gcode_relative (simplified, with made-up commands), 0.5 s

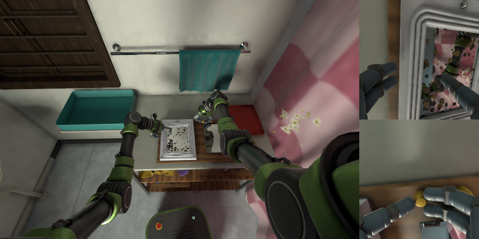R 659 -288 798, -1 -3 -100, -18 -98 3, 10, tips 0 -14 129, 12 14 131, -12 12 131. L 581 -13 855, 8 -32 -94, -19 -93 30, 61, tips 0 39 145, 12 -39 146, -12 -39 147. Base. Head -11 54. Camera 106 -15 1662, 57 -12 -81, -20 -98 0

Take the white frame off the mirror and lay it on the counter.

T1 G91 G1 X0.3 Y-0.4 Z1.3 A0.0 B0.0 C0.0 S25.2
T1 M100 (thumb) 0.0 -4.9 0.1
T1 M100 (index) 0.0 4.4 -0.1
T1 M100 (middle) 0.0 6.3 -0.2
T2 G91 G1 X-0.4 Y0.4 Z-0.8 A0.0 B0.0 C0.0 S60.7
T2 M100 (thumb) 0.0 -1.2 0.0
T2 M100 (index) 0.0 2.3 0.0
T2 M100 (middle) 0.0 2.0 -0.1
